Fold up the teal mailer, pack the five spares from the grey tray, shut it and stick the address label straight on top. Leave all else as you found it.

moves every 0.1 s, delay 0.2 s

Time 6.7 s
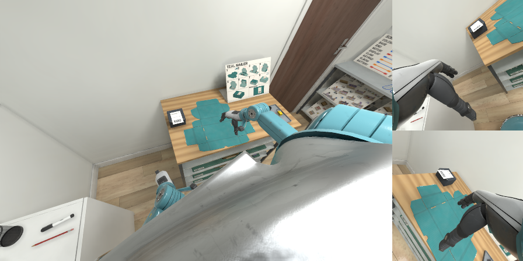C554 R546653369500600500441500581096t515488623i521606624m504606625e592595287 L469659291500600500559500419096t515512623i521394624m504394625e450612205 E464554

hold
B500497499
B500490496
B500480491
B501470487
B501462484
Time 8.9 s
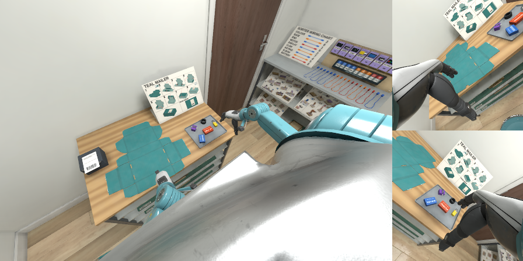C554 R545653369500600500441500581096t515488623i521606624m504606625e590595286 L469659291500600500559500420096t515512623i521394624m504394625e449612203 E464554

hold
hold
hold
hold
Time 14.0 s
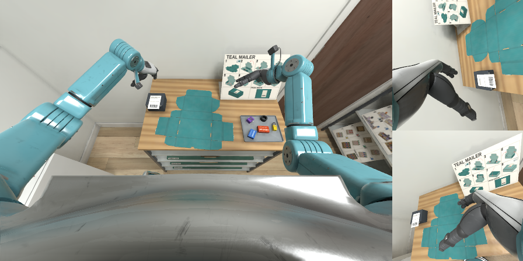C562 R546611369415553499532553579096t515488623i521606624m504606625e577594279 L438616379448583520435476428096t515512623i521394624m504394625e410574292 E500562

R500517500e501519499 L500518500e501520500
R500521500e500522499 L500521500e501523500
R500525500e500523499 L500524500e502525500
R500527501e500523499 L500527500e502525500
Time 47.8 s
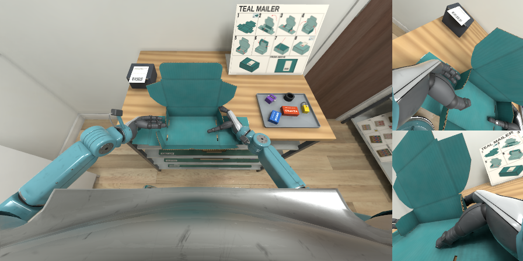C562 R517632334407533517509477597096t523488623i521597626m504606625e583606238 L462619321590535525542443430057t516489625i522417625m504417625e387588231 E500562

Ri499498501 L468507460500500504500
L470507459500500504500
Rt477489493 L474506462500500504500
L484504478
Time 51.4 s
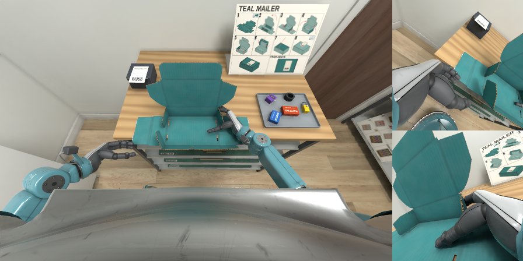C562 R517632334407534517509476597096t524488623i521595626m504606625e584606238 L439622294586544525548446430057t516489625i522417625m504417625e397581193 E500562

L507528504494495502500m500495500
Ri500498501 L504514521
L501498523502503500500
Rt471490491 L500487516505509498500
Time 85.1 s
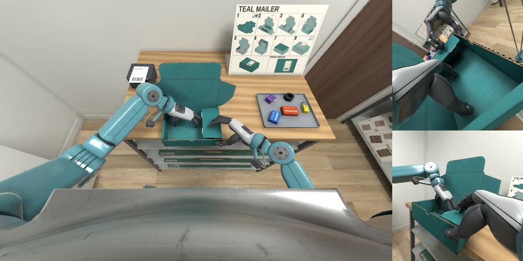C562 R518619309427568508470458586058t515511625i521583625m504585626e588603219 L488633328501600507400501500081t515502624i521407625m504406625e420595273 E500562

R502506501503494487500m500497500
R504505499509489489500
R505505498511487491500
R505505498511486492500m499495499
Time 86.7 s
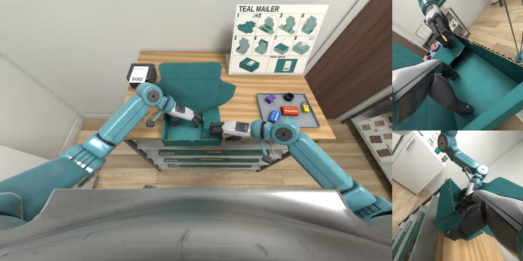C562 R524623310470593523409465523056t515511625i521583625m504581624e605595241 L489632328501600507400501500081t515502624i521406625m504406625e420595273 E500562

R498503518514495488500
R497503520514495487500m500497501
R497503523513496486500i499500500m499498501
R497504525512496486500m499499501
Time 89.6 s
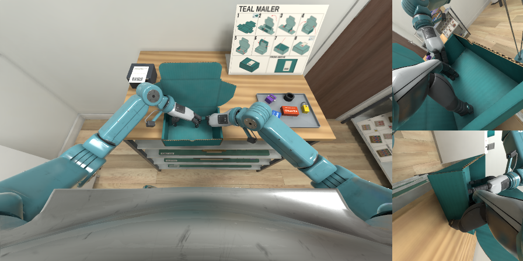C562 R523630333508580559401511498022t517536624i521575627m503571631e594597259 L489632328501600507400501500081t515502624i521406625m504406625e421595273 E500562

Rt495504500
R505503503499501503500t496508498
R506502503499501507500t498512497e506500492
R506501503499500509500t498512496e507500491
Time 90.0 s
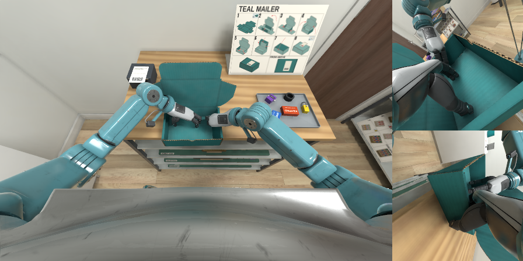C562 R523630333508580559401511498023t514534625i521574627m503570631e594597259 L489632328501600507400501500081t514502624i521406625m504406625e421595273 E500562

R505501503499500510500e509498492
R505500503500501511500
R504499503500501511500
R503499502500500510500
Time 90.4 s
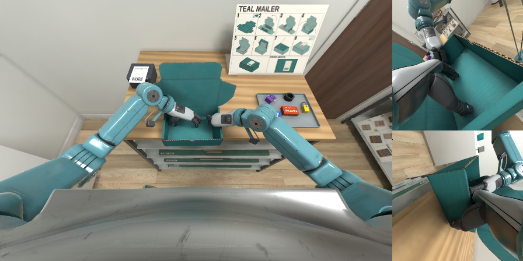C562 R524630333497581558400498497021t513537625i521574627m503572631e597597256 L489632327501600507400501500081t515502624i521406625m504406625e421595273 E500562

R503498503500500510500
R502498503500501507500
hold
hold
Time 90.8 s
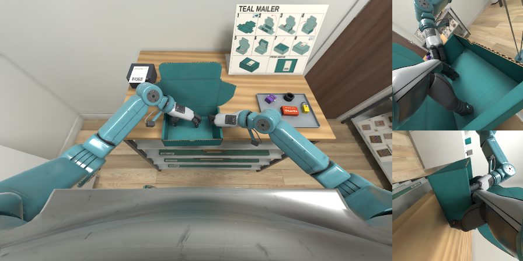C562 R524630333485580558401483498020t512537624i521573627m503572631e600595254 L489632327501600507400501500081t515502624i521406625m504406625e420595273 E500562

R502499503
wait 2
R500500502501500495500t504509497i499487497m501479492
R500500502501500489500t505521491i499479494m502475489
R500501502500500486500t506531485i499473491m502472488
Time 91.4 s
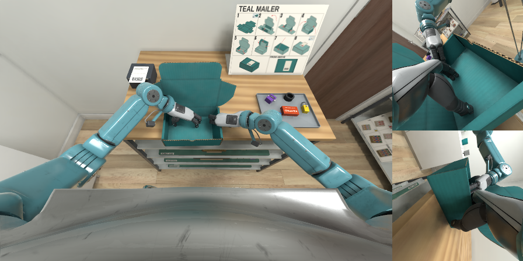C562 R524630333484580558402481498020t512538624i521573627m503572631e601595253 L489632328501600507400501500081t515502624i521406625m504406625e421595273 E500562

R500502502500501486500t505532484i499476492m501476489
R499503501500501486500i499483494m500481492
R497502500500500488500i500490497m500487495
R499501501500500496500
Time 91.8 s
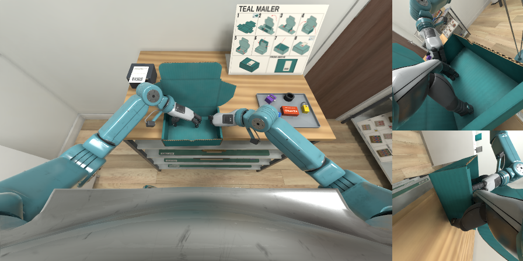C562 R524631333499581559400500498003t514541623i521559623m504560627e597596257 L489632327501600507400501500081t515502624i521406625m504406625e420595273 E500562

R500500501499500506500
R501500501499500510500
R501500501500500511500
R500499501500501511500t503527485
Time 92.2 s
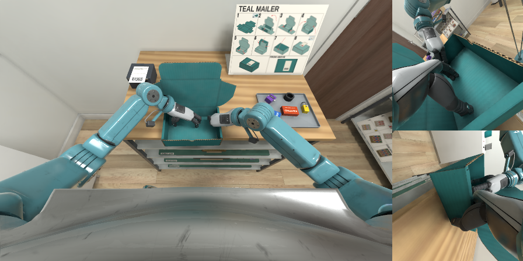C562 R524631333504581559400506498004t514542623i521560624m503560627e596596258 L489632328501600507400501500081t515502624i521407625m504406625e420595273 E500562

R500498501500501511500
R500498501500500511500
R500497501500500510500
R499497501500500507500
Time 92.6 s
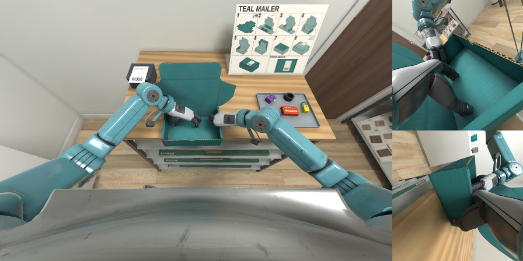C562 R525631333491581558400491498003t514542622i521560624m503561628e599595255 L488632327501600507400501500081t515502624i521407625m504406625e420595273 E500562

hold
hold
hold
R498498501506501497500t502521490i499492497m502487494
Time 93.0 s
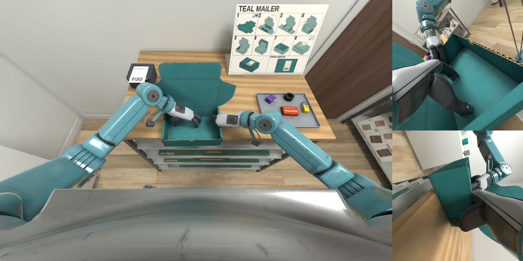C562 R525631333484580558402482498003t513542622i521560624m503561628e601594254 L488632327501600507400501500081t515502624i521407625m504406625e420595273 E500562

R498500501512501492500t502518492i499494498m502488495
R498502501514502490500t501516493i499496498m501489495
R498503501513502490500t500515494i500496499m500490496
R499506501512501492500t499514494i500497499m499491496
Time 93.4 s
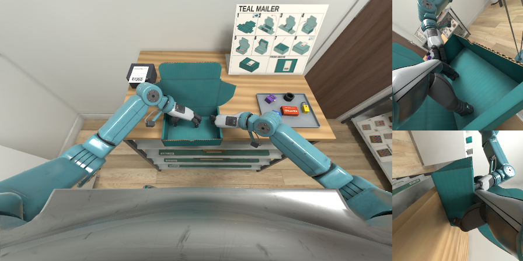C562 R525631333488576564401487497004t513542622i521560624m505561628e601596252 L488632327501600507400501500081t515502624i521406625m504406625e420595273 E500562

R500509501510500494500i500498499
R500514501507500496500t498514494m500492496
R500517501t502512495i499495498m501488494
R501517501
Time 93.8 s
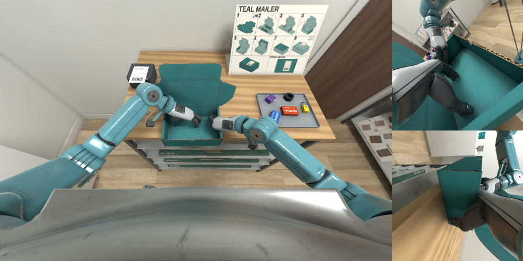C562 R524631334497568573400498498005t515541623i521561624m504561628e598598249 L489633328501600507400501500081t515502624i521406625m504406625e420595273 E500562

R501517502506500498500t502512496i500496499m501489495
hold
R502517501
R502516501 L498509500t501496501i501504500m500503500
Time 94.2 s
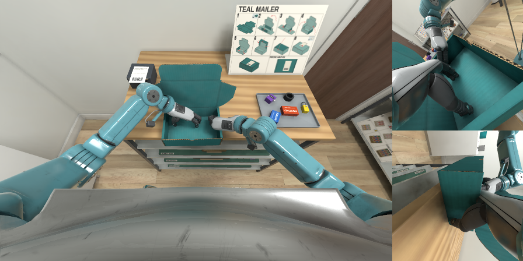C562 R524631334498568573400498498005t515540623i521559623m504559627e597599249 L489633328501600508400501500081t514502624i520406625m504406625e420595273 E500562

R502509501e498504489 L498492499499499502500t501491501i501507500m500505500
R503503502e499503491 L499473502499498501500t501485501i500511501m500507500
R505501511e500499500 L505463520t501482501i500512501m500507500
R508502522 L509469536500500500500t501484500i500511500m500508500
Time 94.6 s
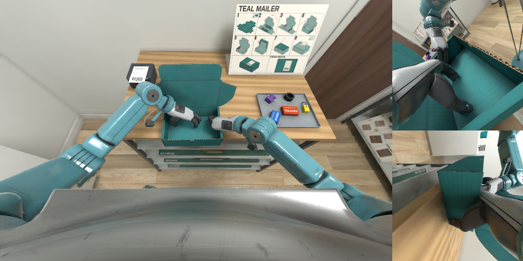C562 R524630333498568573400499498005t515540623i521559624m504559627e597599248 L488630327500600506400500499072t515497625i521411625m504409625e420595273 E500562

R507503524 L510479536500501501500t500502499i500502499m500503500
L505490519t500501499i500504499m500507500
R502503504 Lt499498499i500505500m500511500
Lt500490500i500508500m500512500
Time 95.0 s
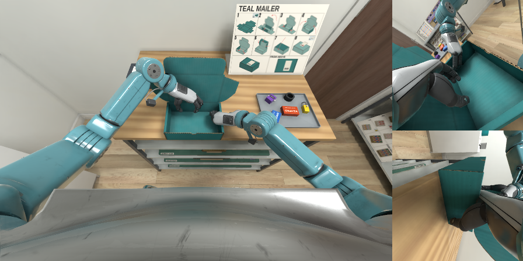C562 R526630340499567574400500498005t517540623i521560624m505559627e597598252 L491618339499600506400499499051t516485625i521421625m504416625e425588283 E500562

Li500504500m500510500
R500500501500500500500 Lt500497500i500504500m500505500
Rt499512496 Lt500497500i500503500
R500501501 L500500500t500496499i500504500
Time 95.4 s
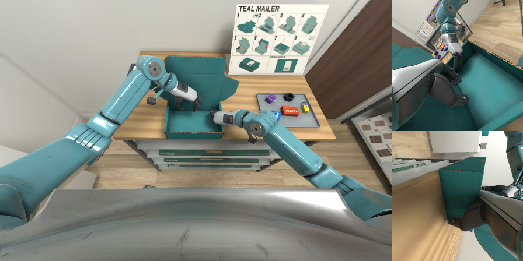C562 R526630340499567574400500498005t517540623i521560624m505559627e597598253 L491618339499600507400499499034t515478624i521428625m504429625e426587285 E500562

Lt501489498i500507499m500503499
Lt501485496i500509498m500506498
L500500501t500502501i500499501m500500501
R502502505503500500500 L502495511t499507502m500498501
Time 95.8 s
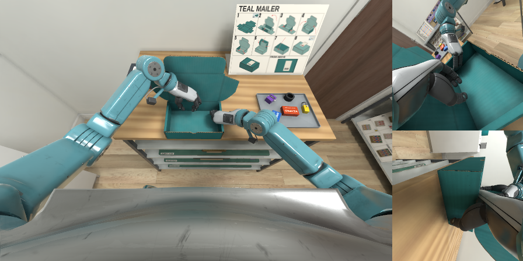C562 R526630340499567574400500499005t516540624i521560624m505559627e597597253 L491618339499600507400499499024t516471623i521433625m504432625e426587285 E500562

R504503513505500500500t499512495 L505488524
R506503521m500491496 L508482536i500498500
R507503526503500500500 L510478542500501500500
R508503528 L501473537
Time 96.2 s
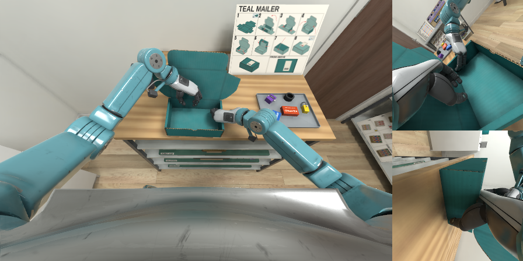C562 R527630344499566575400500499005t517540624i521560624m505559627e597597254 L492614346499600507400499499028t515475624i521431626m504431625e429584288 E500562

R508503528t497512495 L486470524
R508502528 L471473507
R507502529504501499500 L461478491
R507502529 L456481482501500500500
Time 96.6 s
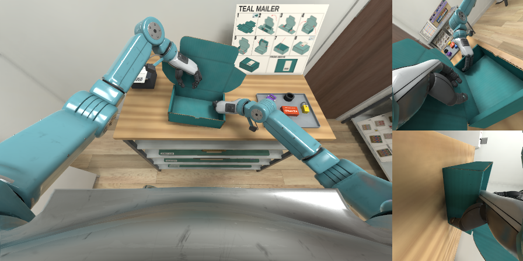C562 R530630355499566575400499499004t518540623i521561624m504558627e596594263 L490602359499600507400499500029t515475625i521431625m504431625e435571298 E500562

R507502528 L455481480
R506502521 L455481480
R503502510503500500500 L456481480
Rt495511495 L456481479
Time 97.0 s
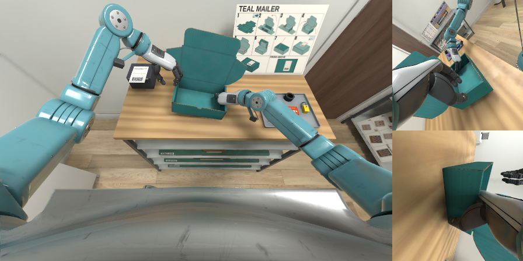C562 R533630367500566576400500500004t518540623i521561624m504558627e594590271 L471593352500600509400500500029t515475625i521431625m504431625e420573294 E500562

L455481479
R501503501 L455481480500501500500e461489482
L456482480e459484481
L469487486e471487486
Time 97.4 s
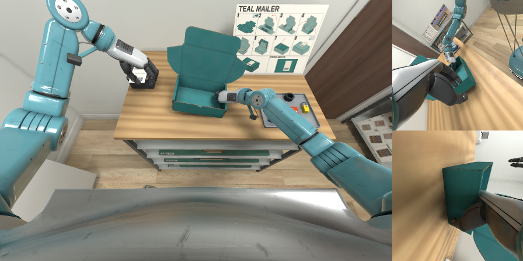C562 R533630368500565576400499500004t517540623i521561624m504558627e594589273 L452585343500600509400500500029t515475625i521431625m504431625e406573288 E500562

L487495494
hold
hold
R500502501t495510497m500493497
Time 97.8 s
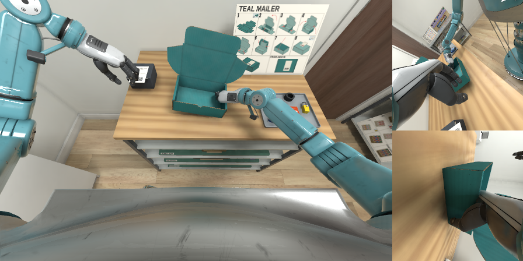C562 R533630368500566576400499500005t517540623i521561624m504558627e594589273 L442580338500600509400500501029t515475625i521431625m504431625e394568282 E500562

R500501501t498505499i500498500m500497499
Rt500500499i500501500m500501500
R501497500t500499500
R501478494t500498500i500502500m500502500
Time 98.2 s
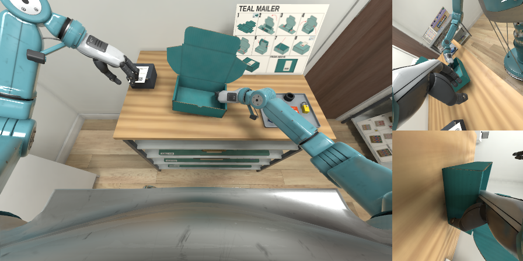C562 R533629368500565576400500500005t517539624i521561624m504558627e594589273 L442580338500600509400500501029t515475625i521431625m504431625e394568282 E500562

R502457488502500500500t499498500i500502500m500502500e513496492
R510451484498502501500t500497499i500504500m500504499
R521457482494505502500t499487500i500511501m500513498
R534467481489508503500t499482501i500517501m500514498
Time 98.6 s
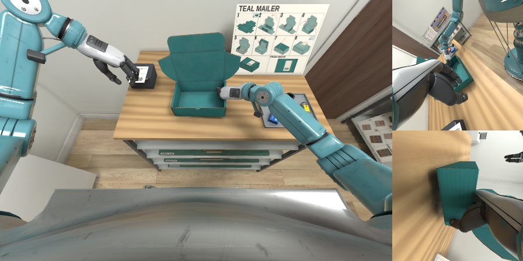C562 R534618364500565576400500501011t517536624i521563624m504561627e597589271 L442580338500600509400500501029t515475625i521431625m504431625e394568282 E500562

R543475481485510504500t498479501i500521501m500515499
R547478481484510504500t499480501i500521501m500517500
R548479481484511504500t499482500i500517500m500516500
R548480481484511504500i500509500
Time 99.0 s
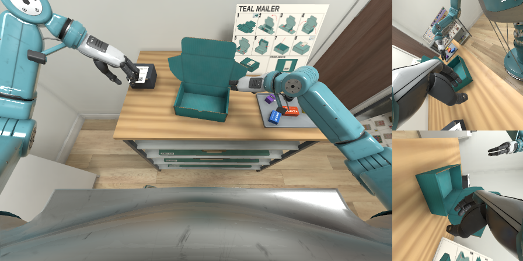C562 R550604356506577564401496513047t516518624i521583625m504577625e608582267 L442580338500600509400500501029t515475625i521431625m504431625e394568282 E500562

R548480481483511504500i500502500
R549480481483511504500i500498500
R549480481484511504500i500496500
R549480481484511504500
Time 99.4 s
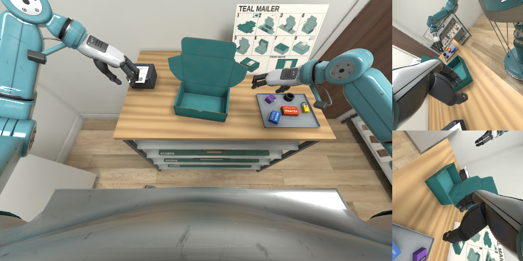C562 R570596347510590543405496530074t515503624i521595626m504590625e620572261 L442580338500600509400500501029t515475625i521431625m504431625e394568282 E500562

R546481482485511504500
R528488489490507503500
R510496496
hold
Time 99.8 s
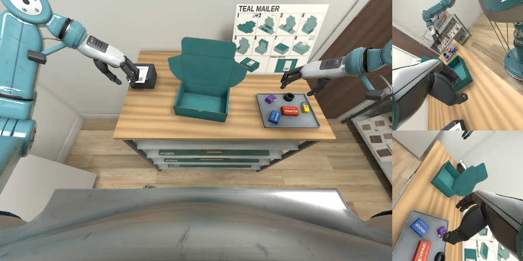C562 R590588338509597521411499545073t515503624i521591626m504591625e628560255 L442580338500600509400500501029t515475625i521431625m504431625e394568282 E500562

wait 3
R500500500
R500500499
hold
hold
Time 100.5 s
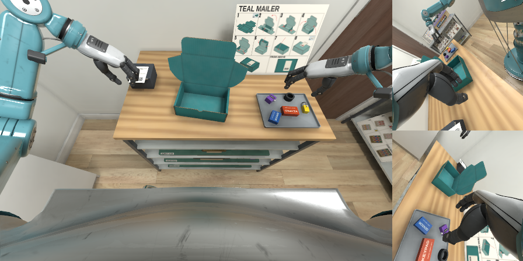C562 R591588338509598520411499545073t515503624i521591626m504591625e629559254 L442580338500600509400500501029t515475625i521431625m504431625e394568282 E500562

hold
R500502500e498506502 L500502501
R500508500e499511502 L500508501e499507501
R500516501499500500500e500516502 L500516501e498515501
R500522501e501519501 L500522500e497521501
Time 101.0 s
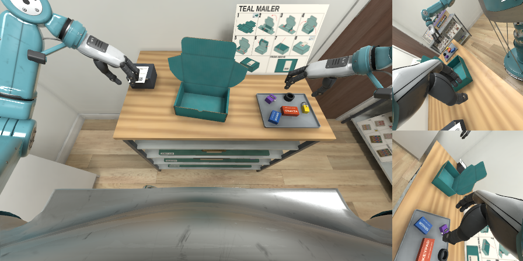C562 R591588337509598520411499545073t515503624i521591626m504591625e629559254 L442580338500600509400500501029t515475625i521431625m504431625e394568282 E500562

R500527501e502521500 L500527500499500500500e496524500
R500526500e502521500 L500526500e496524501
R500522500e502519500 L500522501e497523502
R500519500e503517500 L500519501e497522502
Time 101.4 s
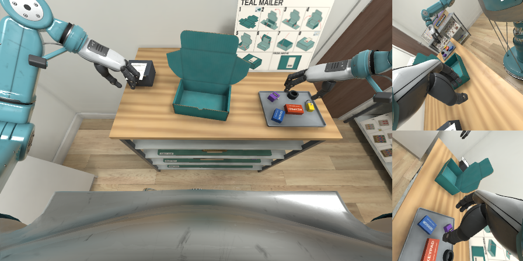C562 R591590335509598519411500545073t515503624i521591626m504591625e629560252 L442582335500600508400500501029t515475625i521431625m504431625e393569279 E500562

R500521500e503517500 L500520500e496522502
R500521500e503518500 L500521500e496523502
R500520500e503518500 L499521500e496522502
R500520499e503516500 L500519500e495521502
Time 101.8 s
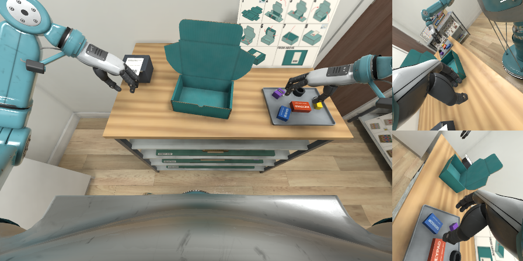C562 R591590331509598519411500545073t515503624i521591626m504591625e630558248 L442582332500600508400500501029t515475625i521431625m504431625e391569277 E500562

R500516499e503515500 L500516499e495520503
R500510500e503512501 L500511499500500500500e496516504
Re502505501 L500504499
hold
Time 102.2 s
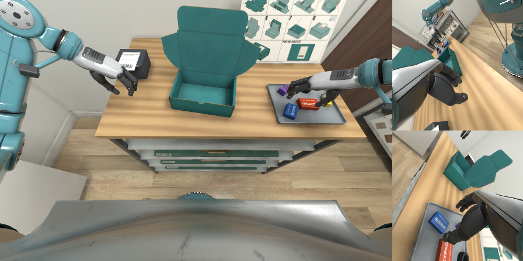C562 R591589327509598519411500545073t515503624i521591626m504591625e632556244 L442581327500600508400500501029t515475625i521431625m504431625e389569274 E500562

R501500499501500500500
hold
R500501500 L500501501
R500504501t500504500i500498500m500497500
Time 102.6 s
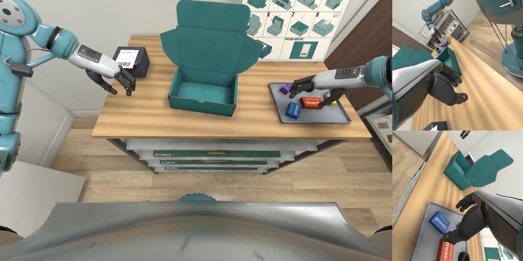C562 R591587326509598520411499545073t515503624i521591626m504591625e632555243 L442579326500600508400500500029t515475625i521431625m504431625e389568274 E500562

R500521502499501499500t500510500i500492500m500491500
R501536504499502499500t500513500i500489500m500488500
R501536503499502500500t500512500i500489500m500488500
R501526501t500511500i500489500m500488500
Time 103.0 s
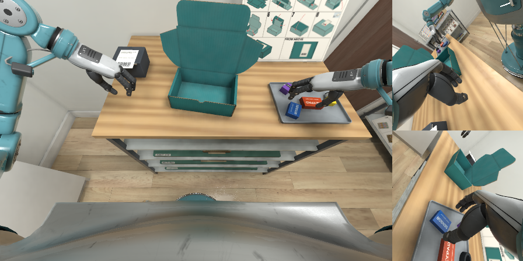C562 R591591326510598519411500546067t515506624i521589626m504588625e632556243 L442579326500600508400500500029t515475625i521431625m504431625e389568274 E500562

R500513501t500510500i500488500m500488500
Rt500509500i500489500m500495500
R500501500t500499500i500494500m500500499
Rt500504499i500496499m500497499
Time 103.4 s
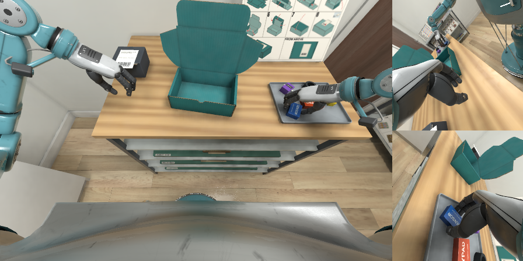C562 R591602327510598518412500547039t515520624i521574626m504573626e630561242 L442579326500600508400500500029t515475625i521431625m504431625e389568274 E500562

Rt501514497i499490497m500494498
Rt502525493i499485495m500491497
Rt503526493i499484496
R500495500t503527493i500483496m500491498
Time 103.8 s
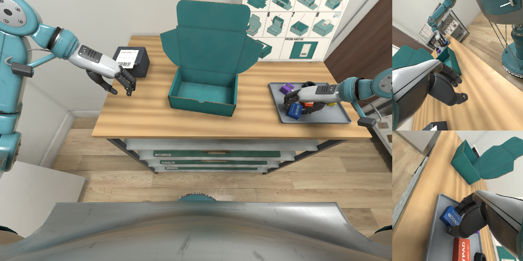C562 R591602327510598518412500547035t515520624i521570625m504570625e630561242 L442580326500600508400500500029t515475625i521431625m504431625e389568274 E500562

R499474500t503526493
R498454501
R491447501500499500500i499483495
R481453502500498500500
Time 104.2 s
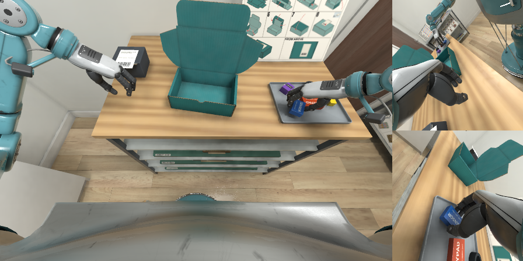C562 R591595327510598518412500547034t515521624i522570626m504570625e631559243 L442579326500600508400500500029t515475625i521431625m504431625e389568274 E500562

R465470503500494500500
R452486505500491500500
R446496506500491500500
R444500506500491501500
